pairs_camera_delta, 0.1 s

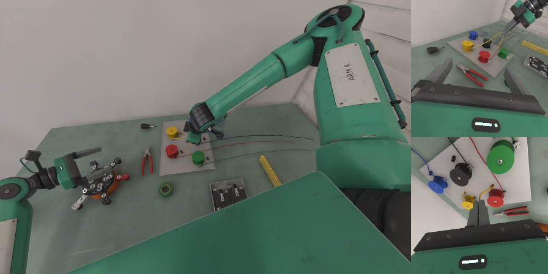R -67 -2 632, -29 30 91, -18 92 -36, 0. L -389 83 520, 69 -32 65, 70 55 -47, 110. Base. Head -20 50. Camera 642, 0 -64 -77

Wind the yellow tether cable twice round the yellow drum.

R: position x=+43 y=-43 z=+32 rotation rx=+4.9 ry=+1.4 rz=-3.8 grip=-1 | L: position x=+1 y=-1 z=+0 rotation rx=-0.1 ry=-0.1 rz=+0.1 | head pan=+0.1 tilt=+0.0
